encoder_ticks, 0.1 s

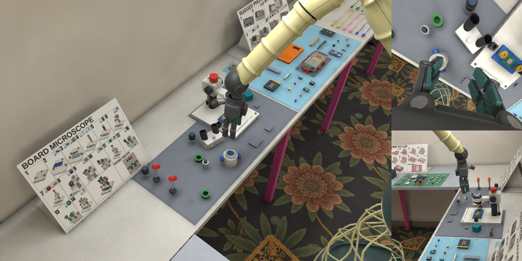R joints 140 12 9 105 -26 -38 29, 737 -231 139, 0 -1 -100, -16 -99 1, 68. Torso joints 578. Camera 677 793 1204, 13 -67 -73, -98 -20 0
3637,2184,2154,3246,1755,1616,2381,68,578

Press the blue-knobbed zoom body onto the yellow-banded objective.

3615,2191,2203,3255,1685,1621,2283,68,578
